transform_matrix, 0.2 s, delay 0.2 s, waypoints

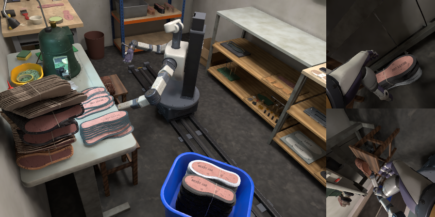R 519 -25 529, -3 95 31, 11 31 -94, 47, tips 15 16 124, 21 78 125, 4 77 125, -12 78 122, -27 80 110. L 517 677 273, 22 18 -96, -75 -60 -28, 96, tips 15 24 116, 21 -118 117, 4 -118 118, -13 -119 114, -28 -115 94. Base. Camera -181 1946 1706, 11 -75 -65, -98 -20 6
right matrix: 0.994 0.108 -0.031 0.519 -0.004 0.313 0.950 -0.025 0.112 -0.944 0.312 0.529; gripper: 0.047; thumb: 0.015 0.016 0.124; index: 0.021 0.078 0.125; middle: 0.004 0.077 0.125; ring: -0.012 0.078 0.122; little: -0.027 0.080 0.110
left matrix: 0.626 -0.749 0.216 0.517 -0.780 -0.601 0.176 0.677 -0.002 -0.279 -0.960 0.273; gripper: 0.096; thumb: 0.015 0.024 0.116; index: 0.021 -0.118 0.117; middle: 0.004 -0.118 0.118; ring: -0.013 -0.119 0.114; little: -0.028 -0.115 0.094
base: 0.000 0.000 0.000

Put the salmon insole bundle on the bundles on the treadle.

right matrix: 0.994 0.108 -0.031 0.519 -0.005 0.313 0.950 -0.025 0.112 -0.944 0.311 0.529; gripper: 0.046
left matrix: 0.640 -0.731 0.238 0.493 -0.768 -0.610 0.195 0.651 0.002 -0.308 -0.952 0.302; thumb: 0.015 0.025 0.116
base: 0.000 0.000 -0.001
